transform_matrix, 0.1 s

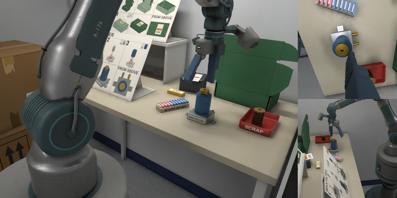R 575 -117 163, 5 -1 -100, 89 -46 5, 86. Camera -201 -416 432, 74 54 -41, 60 -80 3
matrix: 0.456 0.889 0.050 0.575 0.890 -0.456 -0.012 -0.117 0.012 0.050 -0.999 0.163; gripper: 0.086

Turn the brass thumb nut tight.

matrix: 0.452 0.873 0.184 0.558 0.891 -0.453 -0.037 -0.112 0.051 0.181 -0.982 0.194; gripper: 0.090
